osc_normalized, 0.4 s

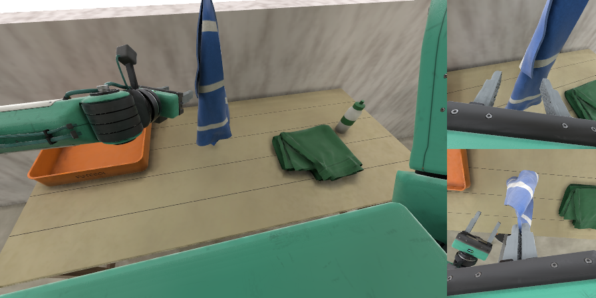R 621 -82 579, 0 0 -100, 24 -97 0, 3. L 546 23 388, 81 -44 -37, -48 -88 1, 60. Base. Head -12 52. Camera 129 -15 657, 60 -13 -79, -21 -98 0

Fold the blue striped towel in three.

[0.000, 0.000, 0.000, 0.000, 0.000, 0.000, 0.99, 0.008, -0.044, -0.026, 0.009, 0.001, 0.060, -0.04, 0.000, 0.000, 0.000, 0.000, 0.000]
